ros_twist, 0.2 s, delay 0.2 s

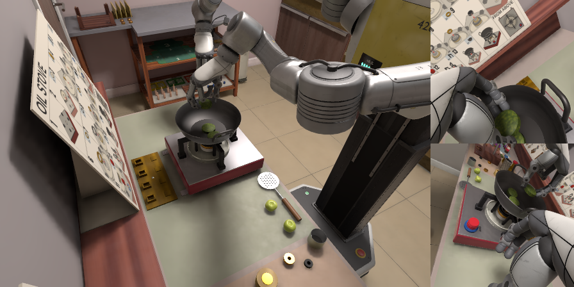R 421 -478 202, 0 0 -100, 44 90 -1, 46, tips 14 20 134, 26 82 135, 7 82 135, -11 44 71. L 529 -261 238, -1 1 -100, -100 3 1, 36, tips 14 -25 134, 26 -77 135, 7 -77 135, -11 -45 65. Base. Camera 799 350 699, -32 -64 -69, -90 44 1

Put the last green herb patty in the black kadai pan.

right_twist: {linear: {x: 0.000, y: 0.002, z: 0.001}, angular: {x: 0.00, y: 0.00, z: 0.00}}
right_gripper: {position: 0.046}
right_thumb: {thumb_x: 0.000, thumb_y: 0.000, thumb_z: 0.000}
right_index: {index_x: 0.000, index_y: 0.000, index_z: 0.000}
right_middle: {middle_x: 0.000, middle_y: 0.000, middle_z: 0.000}
right_ring: {ring_x: 0.000, ring_y: 0.000, ring_z: 0.000}
left_twist: {linear: {x: 0.000, y: -0.002, z: -0.115}, angular: {x: 0.02, y: 0.02, z: 0.04}}
left_gripper: {position: 0.022}
left_thumb: {thumb_x: 0.000, thumb_y: 0.000, thumb_z: 0.000}
left_index: {index_x: 0.000, index_y: 0.000, index_z: 0.000}
left_middle: {middle_x: 0.000, middle_y: 0.000, middle_z: 0.000}
left_ring: {ring_x: 0.000, ring_y: 0.000, ring_z: 0.000}
cmd_vel: {linear: {x: 0.000, y: 0.000}, angular: {z: 0.00}}
